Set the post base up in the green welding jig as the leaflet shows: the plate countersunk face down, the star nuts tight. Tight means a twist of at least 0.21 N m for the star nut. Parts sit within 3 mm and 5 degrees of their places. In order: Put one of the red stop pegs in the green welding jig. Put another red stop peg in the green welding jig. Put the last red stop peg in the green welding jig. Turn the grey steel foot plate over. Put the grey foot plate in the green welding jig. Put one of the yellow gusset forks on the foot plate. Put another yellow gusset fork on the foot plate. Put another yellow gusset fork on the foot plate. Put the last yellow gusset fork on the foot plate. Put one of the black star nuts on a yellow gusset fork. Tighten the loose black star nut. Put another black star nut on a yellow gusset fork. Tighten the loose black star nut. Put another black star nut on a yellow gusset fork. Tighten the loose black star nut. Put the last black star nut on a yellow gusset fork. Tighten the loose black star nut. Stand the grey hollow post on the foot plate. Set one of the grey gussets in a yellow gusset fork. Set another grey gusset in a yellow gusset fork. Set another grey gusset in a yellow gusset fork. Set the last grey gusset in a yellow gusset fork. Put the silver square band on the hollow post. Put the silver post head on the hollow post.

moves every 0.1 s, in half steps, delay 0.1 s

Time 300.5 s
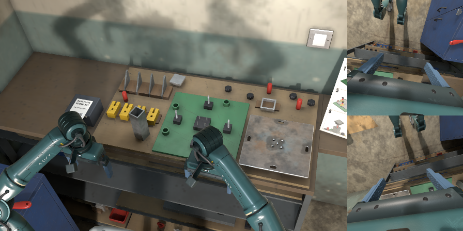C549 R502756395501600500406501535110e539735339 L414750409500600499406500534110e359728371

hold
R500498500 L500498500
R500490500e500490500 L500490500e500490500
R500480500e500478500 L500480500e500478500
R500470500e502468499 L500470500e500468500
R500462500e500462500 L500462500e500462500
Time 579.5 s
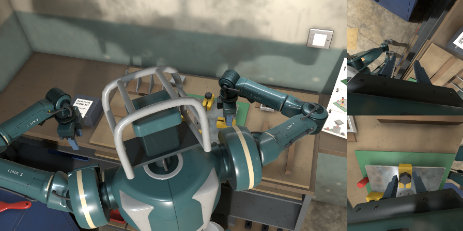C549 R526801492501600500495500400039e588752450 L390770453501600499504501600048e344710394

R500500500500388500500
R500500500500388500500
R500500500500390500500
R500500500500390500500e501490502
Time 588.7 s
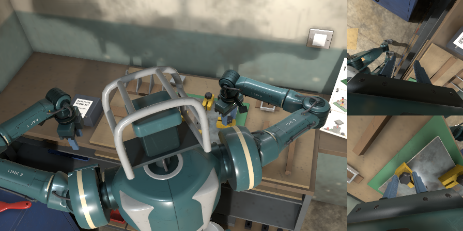C549 R526801492501600500429500430038e589746450 L390770453501600499504501600048e344710394

hold
R500500500500546500481
R500500500500592500500
R500500500500612500500
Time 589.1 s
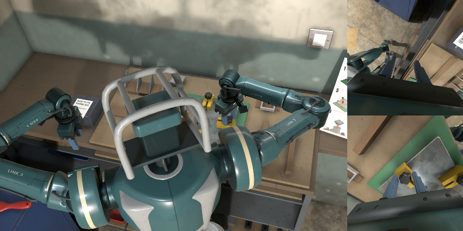C549 R526801492501600500422500438038e589746450 L390770453501600499504501600048e344710394

R501500502502612499500
R501500502502612499500
R501500502500612500500
R501500502500612500500
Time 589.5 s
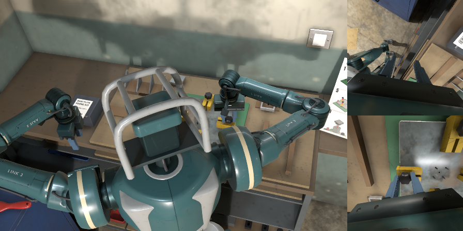C549 R526801492500600500401500515029e588747450 L390770453501600499504501600048e344710394

R501500502500612500500
R503500500500612500500e502496499
R503500500500610500500
R503500500500610500500
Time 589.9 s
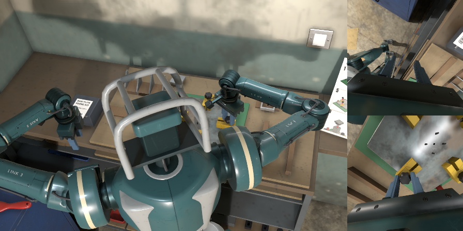C549 R526801492500600500445500583029e588748450 L390770453501600499504501600048e344710394

R503500500500612500500
R503500500502612499500
R502500499502612499500
R502500499502612499500
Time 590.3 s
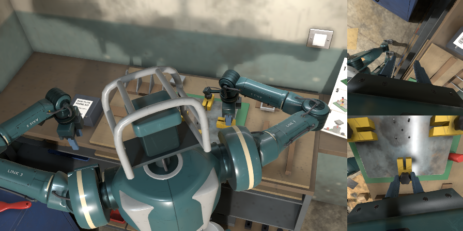C549 R526801492500600500523500597029e588748450 L390770453501600499504501600048e344710394

R502500499502610499500
R502500499502610499500
R502500499502612499500
R502500499502612499500
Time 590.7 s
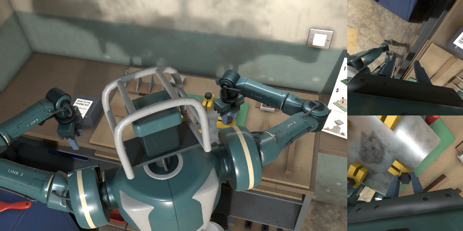C549 R526801492500600500582500557029e588750450 L390770453501600499504501600048e344710394

R502500499500610500500e500498500
R502500499500612500500
R502500499500608500500
R500500500500582500500
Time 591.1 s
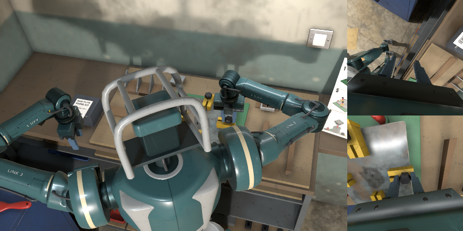C549 R526801492500600501595500470030e588750450 L390770453501600499504501600048e344710394

R500500500500556500500
R500500500500494500500
hold
hold
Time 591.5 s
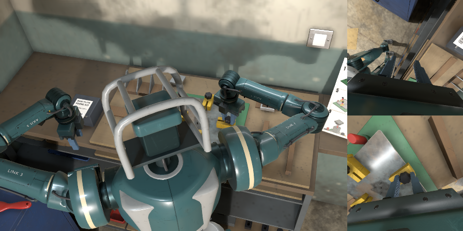C549 R526801492501600501579500439028e588751450 L390770453501600499504501600048e344710394

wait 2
R500500500500502500500
R500500500500506500500
R500500500500508500500
hold
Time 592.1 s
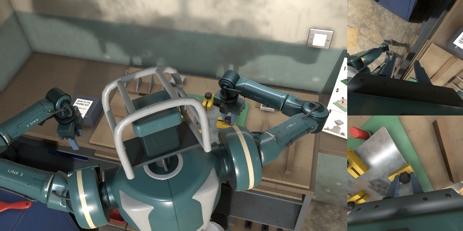C549 R526801492500600501582500442028e588751450 L390770453501600499504501600048e344710394

hold
R500500500500502500516
hold
R500500500500502500500
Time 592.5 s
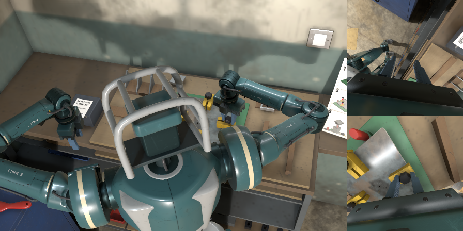C549 R526801492501600501581500441034e588751450 L390770453501600499504501600048e344710394

hold
R500498500
R500486500
R500468500
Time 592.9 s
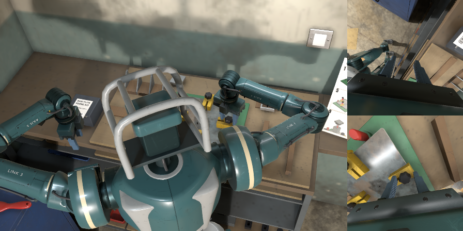C549 R526801492501600501580500440044e588751450 L390770453501600499504501600048e344710394

R500446500
R498430497
R493422488500496500500
R487420477498494501500
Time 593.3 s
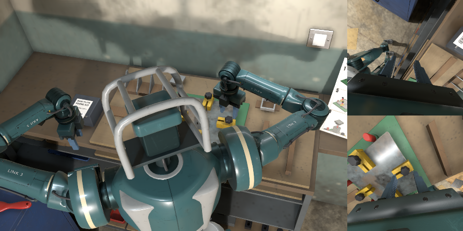C549 R525788491500600501580500440044e588748451 L390770453501600499504501600048e344710394

R480428467498492501500e494474515
R477440463497490500500e492466516
R480456467499490498500e494466512
R485470476500494500500e498472507
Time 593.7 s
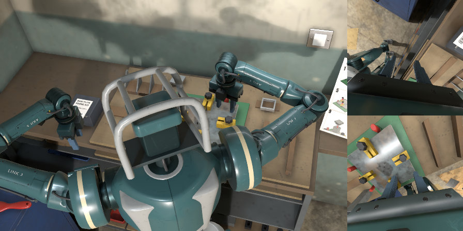C549 R521774485500600500584500446044e587742454 L390770453501600499504501600048e344710394

R493484488498498501500
hold
R500500500
hold
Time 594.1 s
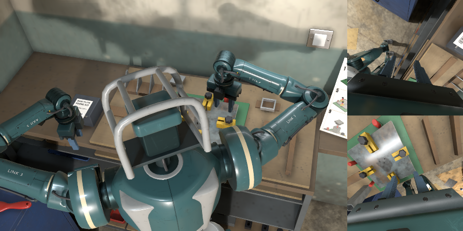C549 R520771482500600500585500447044e586739455 L390770453501600499504501600048e344710394

hold
B500501494
B500502483
B501504470
B501505459
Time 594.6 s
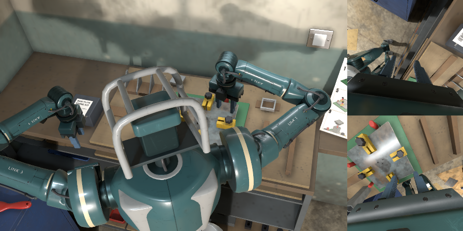C549 R523771481500600500583500445044e587739452 L392770456501600499507501600048e344710397

B501506448
B502507439
B502508433
B502509427
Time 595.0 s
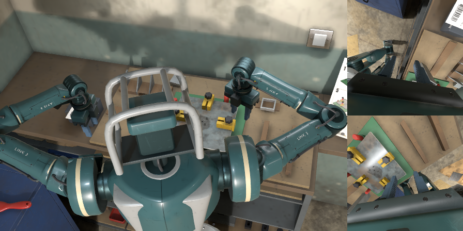C549 R536771472500600500573500432044e594739435 L403770468500600499524501597048e346710416

B502509424
B502510422
B502509423
B502509426
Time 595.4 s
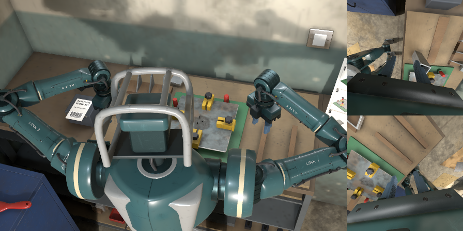C549 R550771458500600500558500419044e600739407 L418770481500600499542501591048e353710445

B502508431
B502508437
B502507446
B501505455
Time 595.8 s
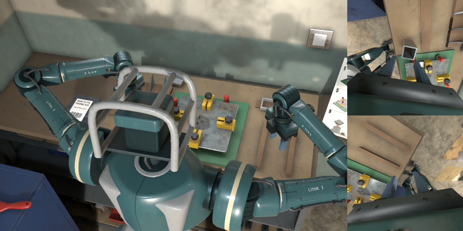C549 R562771439500600500538500407044e599739380 L439770491500600499562501578048e366710469

B501504467
B500503478
B500501490
hold
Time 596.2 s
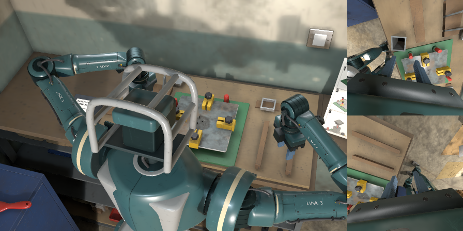C549 R565771431500600500530500405044e597739367 L448770494500600499569501573048e374710480

hold
hold
hold
L489506498500496500515
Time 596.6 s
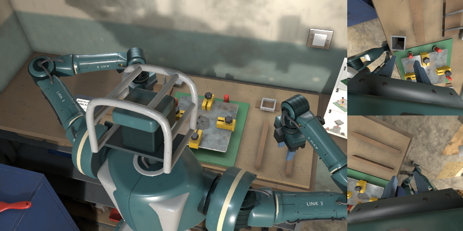C549 R565771431500600500529500404044e597739366 L448770494500600499569501572048e375710480

L477514500500490500500
L464522499500486500500
L459526499500484500500
L462524499500484500500e463542481
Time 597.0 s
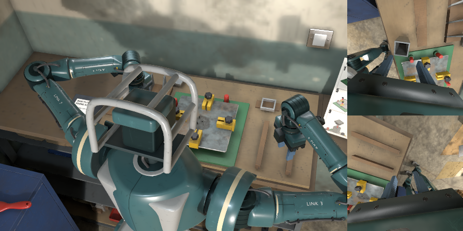C549 R565771431500600500529500404044e597739366 L444773494500600499564501577063e371713478

L470518500500488500500
L484510499500494500500
hold
L500500500
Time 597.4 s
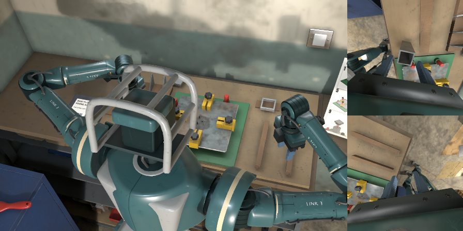C549 R565771431500600500529500404044e597739366 L437777494500600499557501582063e365720475

hold
L500502500
L501520502
L501540502
L501554502
